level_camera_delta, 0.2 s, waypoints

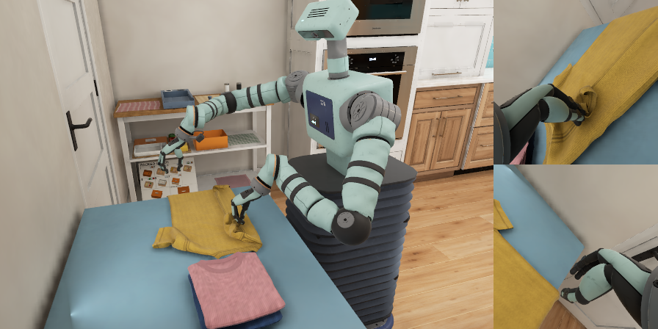R -270 467 1087, 0 100 0, -95 0 -30, 28, tips 13 19 104, 18 60 105, 3 60 105. L -29 562 897, -6 100 -2, 97 6 25, 0, tips 13 -39 105, 19 -45 106, 4 -35 103. Base. Camera 588, -1 39 92, 100 2 0

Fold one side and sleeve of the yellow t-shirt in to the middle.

R500500500500500500499t500500500i500501500m500501500 L496487499502500495500t505469484i497522490m500506496 B500500500
